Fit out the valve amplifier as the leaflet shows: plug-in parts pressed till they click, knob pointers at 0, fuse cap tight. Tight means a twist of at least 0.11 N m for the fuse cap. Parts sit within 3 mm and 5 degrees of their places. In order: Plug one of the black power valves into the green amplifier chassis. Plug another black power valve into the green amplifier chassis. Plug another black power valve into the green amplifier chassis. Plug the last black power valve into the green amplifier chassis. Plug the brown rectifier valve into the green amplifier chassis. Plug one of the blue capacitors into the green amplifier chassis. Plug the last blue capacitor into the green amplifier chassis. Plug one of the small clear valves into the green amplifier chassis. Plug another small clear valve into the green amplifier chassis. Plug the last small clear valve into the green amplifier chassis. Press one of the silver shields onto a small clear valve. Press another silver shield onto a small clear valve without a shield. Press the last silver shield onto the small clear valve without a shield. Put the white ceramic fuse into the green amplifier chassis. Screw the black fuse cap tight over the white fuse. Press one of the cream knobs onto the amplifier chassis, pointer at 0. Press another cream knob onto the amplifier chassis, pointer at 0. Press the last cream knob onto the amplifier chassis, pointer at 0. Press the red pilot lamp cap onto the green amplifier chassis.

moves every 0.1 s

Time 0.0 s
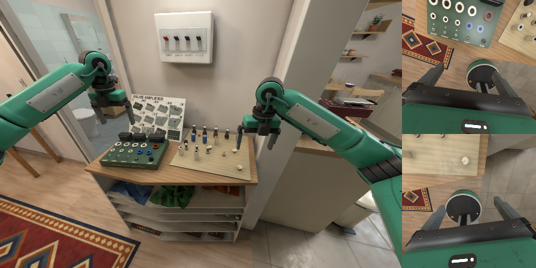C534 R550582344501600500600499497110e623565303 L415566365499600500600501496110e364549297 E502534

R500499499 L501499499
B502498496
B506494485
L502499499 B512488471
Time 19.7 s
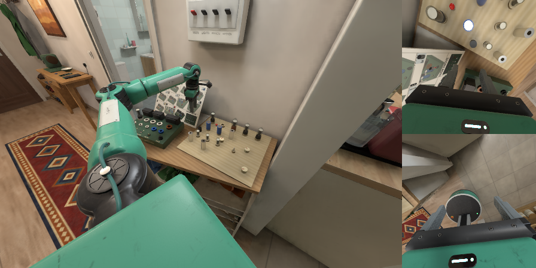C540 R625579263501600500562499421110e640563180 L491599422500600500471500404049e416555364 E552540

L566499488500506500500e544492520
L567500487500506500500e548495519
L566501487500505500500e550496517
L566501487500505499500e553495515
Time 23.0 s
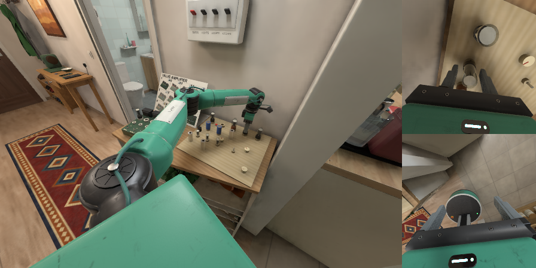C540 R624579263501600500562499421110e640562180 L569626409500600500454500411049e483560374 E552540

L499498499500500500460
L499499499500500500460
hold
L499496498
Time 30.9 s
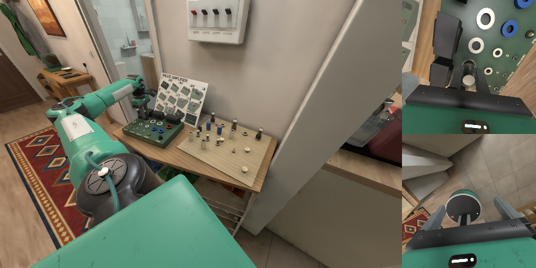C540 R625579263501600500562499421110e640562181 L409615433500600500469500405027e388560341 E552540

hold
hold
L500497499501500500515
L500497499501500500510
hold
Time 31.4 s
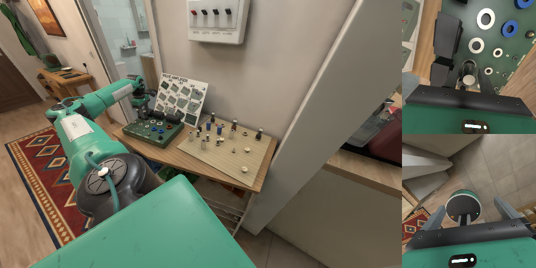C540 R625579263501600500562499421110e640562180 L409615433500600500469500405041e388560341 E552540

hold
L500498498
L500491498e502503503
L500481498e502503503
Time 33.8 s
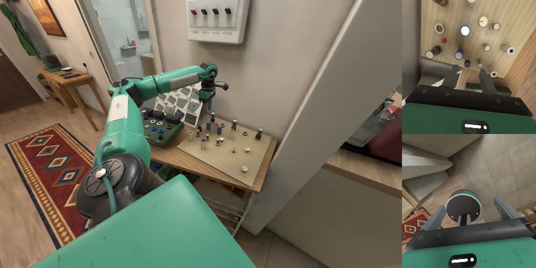C540 R625578263501600500562499421110e640562180 L511597412500600500453500412048e429551369 E552540

L567501485500504499500
L566501485500504500500
L566502485500504500500
L566503486500503499500
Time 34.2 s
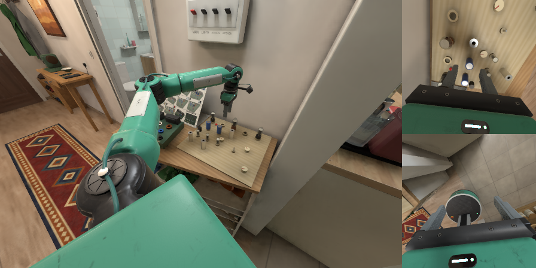C540 R625578263501600500562499421110e640562180 L539598407499600500448500415048e451549375 E552540

L567504486500503499500
L566506485501503500500
L565507485501503500500e564498494
L563509486
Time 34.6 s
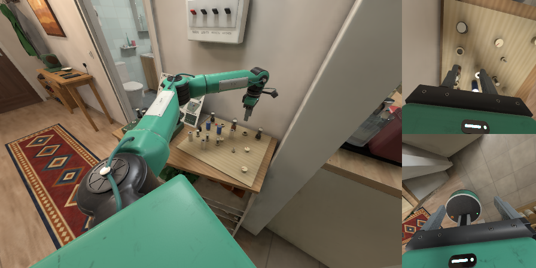C540 R624579263501600500562499421110e640562180 L567601401499600500444499417048e477549374 E552540

L555511488500501499500
L543515490
L525515495
L509513498
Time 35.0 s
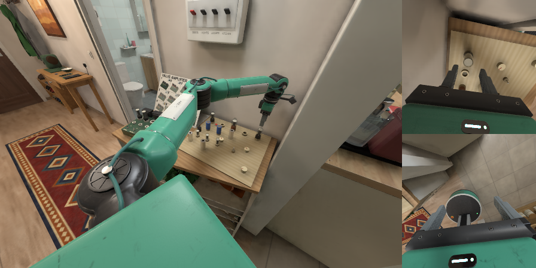C540 R624579263500600500562499421110e639562180 L585607397500600500443499418048e495551370 E552540

L500508500
hold
hold
hold
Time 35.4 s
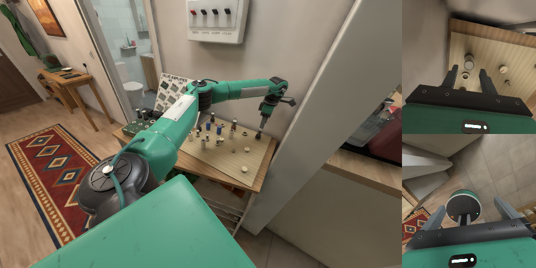C540 R624579263501600500562499421110e640562180 L586609397500600500443500418048e496552370 E552540

hold
hold
L498499499
hold
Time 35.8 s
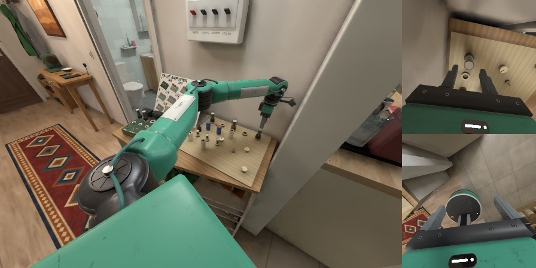C540 R624579263500600500562499421110e640562180 L585609397500600500443500418048e496552370 E552540

L498499499
hold
hold
L500504499
L500511499
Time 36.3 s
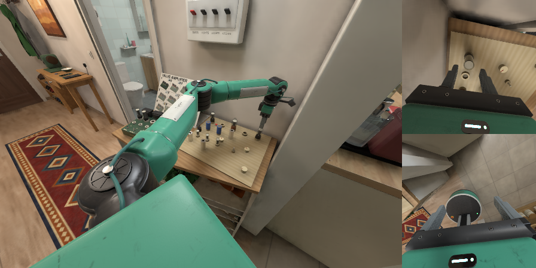C540 R624579263500600500562499421110e640562180 L585610397500600500443500418048e495552370 E552540

L500519499
L499525499
L499527499501501500500
L499525499
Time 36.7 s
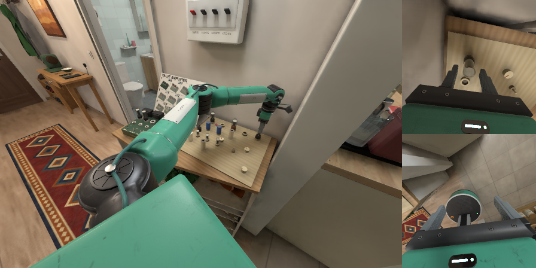C540 R624579263500600500562499421110e640562180 L585620397500600500443500418048e496557370 E552540

L499518499
L499511499
L499506499
L500503499
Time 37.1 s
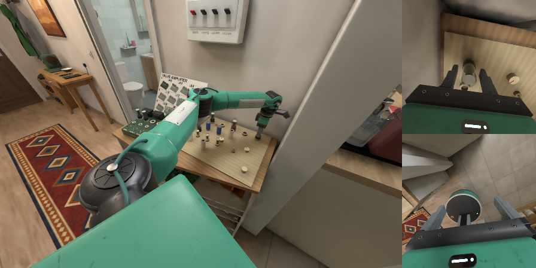C540 R624579263500600500562499421110e640562180 L585626397500600500442500418048e496560370 E552540

hold
hold
L499499499500500500460
L499499499500500500460
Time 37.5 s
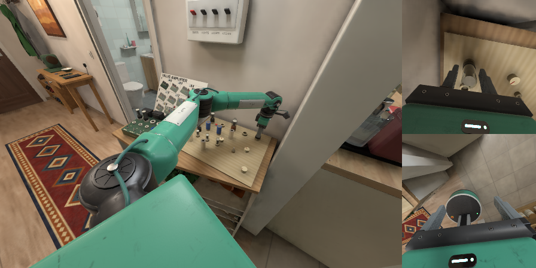C540 R624579263500600500562499421110e640562180 L586626397500600500442500418036e496560370 E552540

L499499499500500500464
hold
L499498499
L499493499
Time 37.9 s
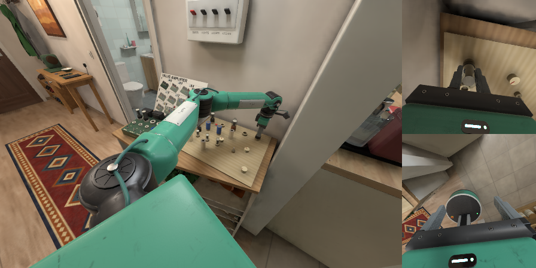C540 R624579263500600500562499421110e640562180 L586626397500600500442500418028e496560370 E552540

L499487499
L499479499
L499475499
L499477499
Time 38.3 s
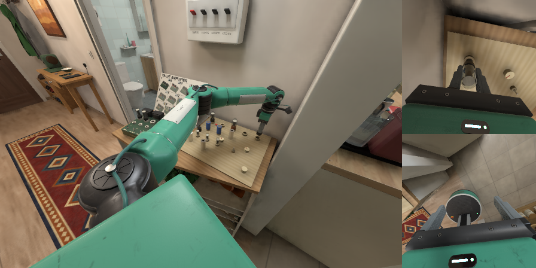C540 R624579263500600500562499421110e640562180 L586618397500600501442501418028e496557370 E552540

L499483499
L499492499
hold
hold
hold
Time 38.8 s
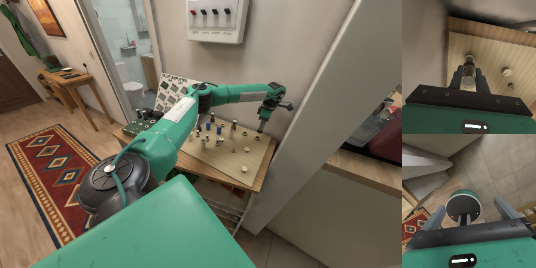C540 R624579263500600500562499421110e640562180 L586615397500600500442500418028e496555370 E552540

L496492499
L491485500
L476478503
L460475506500499500500
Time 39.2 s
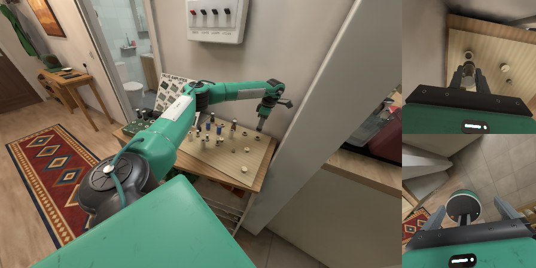C540 R624579263500600500562500421110e639562180 L581610398500600501442501418028e490553372 E552540

L446477509
L439480510499498500500
L436485510
L436487511500498500500e445495502
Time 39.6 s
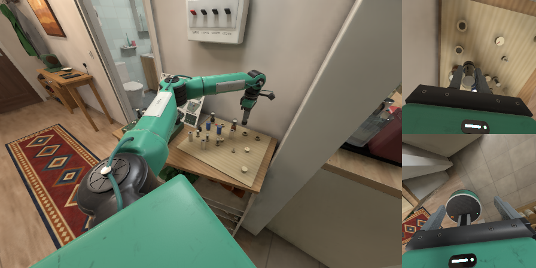C540 R624579263500600500562499421110e640562180 L558602402501600500444501417028e468550375 E552540

L435489511500498501500
L434491510500498501500
L434493510499498500500
L434495511500498500500
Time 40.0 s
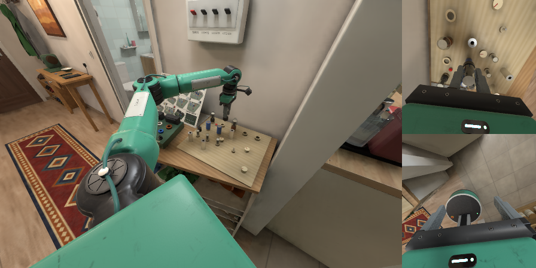C540 R625579263500600500562499421110e640562180 L531599407501600500447501416028e443550374 E552540

L435496511500498501500
L435496510500498501500
L435497509500497500500
L435498510500497500500
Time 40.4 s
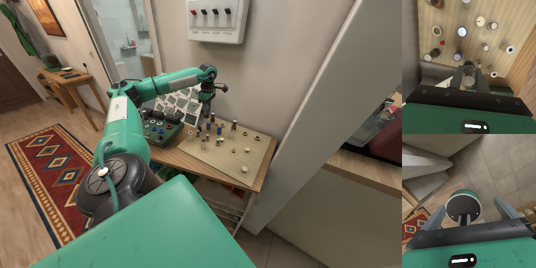C540 R625579263500600500562499421110e640562180 L504598412501600500449501414028e422553367 E552540

L435499510
L435499510500498501500
L435499510500497501500
L436499510
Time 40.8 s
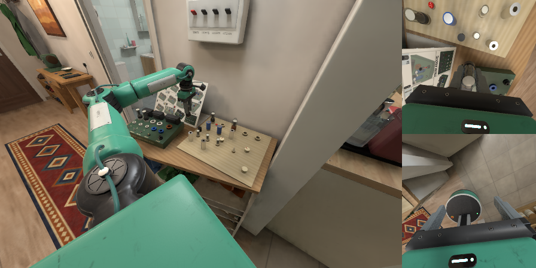C540 R625579263501600500562499421110e640562180 L477598417500600500452500412028e406556357 E552540

L436499510500498500500
L436500509500498500500
Re499500501 L435501509500498500500e478508480
L435502510501498501500
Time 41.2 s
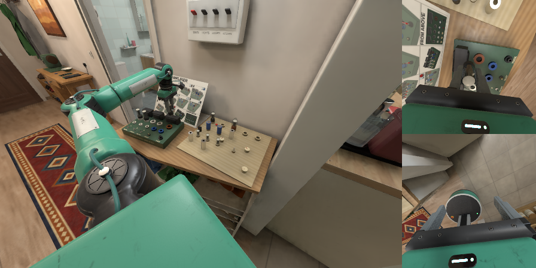C540 R625579263500600500562499421110e640562180 L450599422501600500455500411028e394558348 E552540

L437503510
L440505509500499501500
L451506507500499500500
L463507505
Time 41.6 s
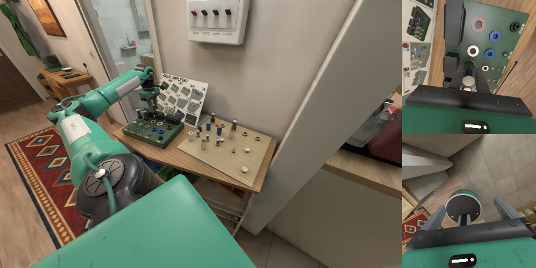C540 R625579263501600500562499421110e640562180 L426602426501600500456500410028e389560342 E552540

L480510502
L493511500
L500507499
hold
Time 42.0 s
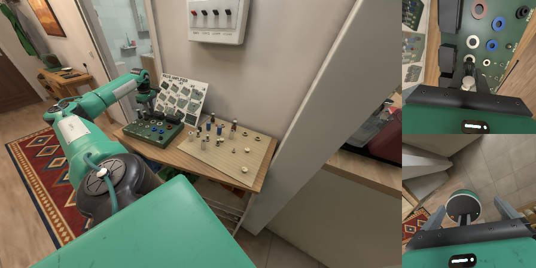C540 R625579263501600500562499421110e640562180 L421606427500600500456500410028e387560340 E552540

hold
hold
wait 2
L501498499
hold
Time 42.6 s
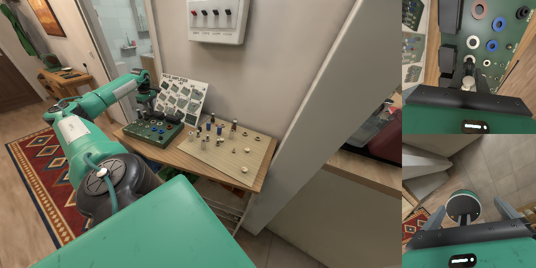C540 R625579263501600500562499421110e640562180 L421606427500600500456500410028e387560340 E552540

hold
hold
L500504498
L500509497
L500513497e500503500
